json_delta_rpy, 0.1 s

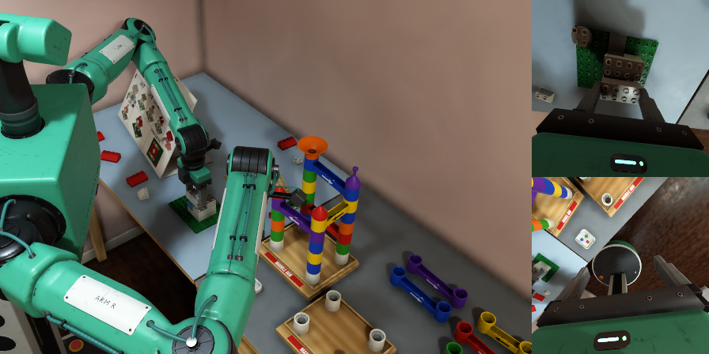R 484 -130 368, 0 0 -100, 0 -100 0, 110. L 350 336 84, 0 0 -100, 55 -83 0, 62. Base. Camera 436 -921 1234, 7 75 -65, 100 -8 2

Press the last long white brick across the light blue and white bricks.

{"left": {"position": {"x": 2.0, "y": 0.2, "z": -4.3}, "grip": 0.48}}
